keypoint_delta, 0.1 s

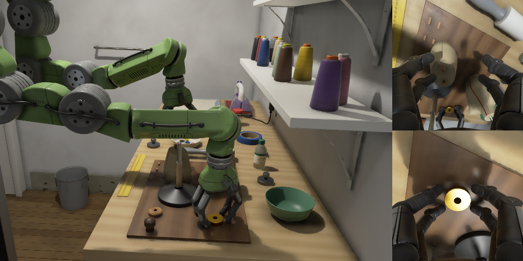R 67 482 707, 0 100 0, -93 0 -37, 42, tips 18 -29 146, 18 29 147, -18 28 147, -18 -29 147. L -38 347 999, 13 99 5, 92 -14 37, 72, tips 19 44 146, 18 -44 147, -18 -43 146, -18 44 147. Base. Camera 1410, 1 33 94, 100 -4 0

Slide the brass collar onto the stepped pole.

R500501500487500495512500505t500508500i500491500m500491500r500509500 L500500500505499501496501498t500500500m500500500 B500500500
